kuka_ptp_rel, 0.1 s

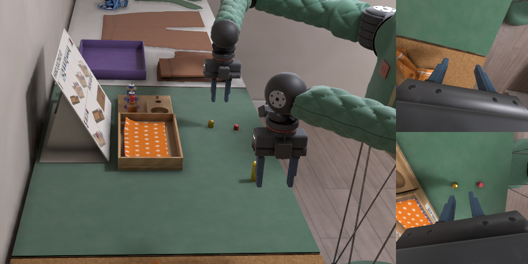R joints 92 59 -93 128 90 -88 -14, 600 -228 105, 0 0 -100, -99 11 0, 30. L joints 100 73 -93 117 -85 94 -52, 649 430 182, 0 0 -100, -99 11 0, 59. Torso joints 571. Camera 1134 1622 891, -22 -88 -43, -97 22 6

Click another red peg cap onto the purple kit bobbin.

R: PTP_REL {A1 -0.49, A2 0.09, A3 0.00, A4 1.84, A5 -0.52, A6 0.13, A7 1.75}
